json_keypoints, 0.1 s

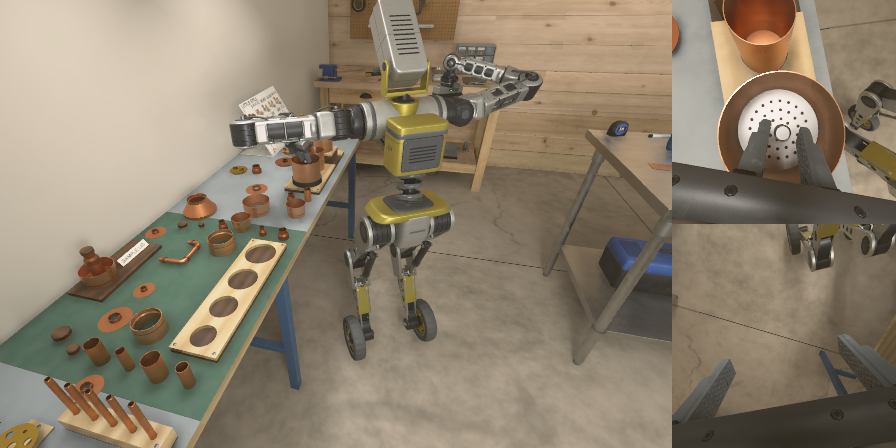R 262 -308 278, 0 0 -100, 0 100 0, 110. L 340 288 126, 26 -34 -91, -80 -60 0, 28. Base. Camera -1003 526 720, 79 -22 -57, -28 -96 -2
{"right": {"points": [261.8, -307.7, 397.6, 261.8, -372.7, 277.6, 261.9, -242.7, 277.6]}, "left": {"points": [309.7, 328.8, 234.6, 321.0, 273.8, 125.9, 359.7, 302.6, 126.1]}, "base": [0.0, 0.0, 0.000]}

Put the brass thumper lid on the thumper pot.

{"left": {"points": [309.9, 328.9, 245.6, 321.2, 273.8, 136.9, 359.9, 302.5, 137.1]}, "base": [-0.2, 0.0, 0.000]}
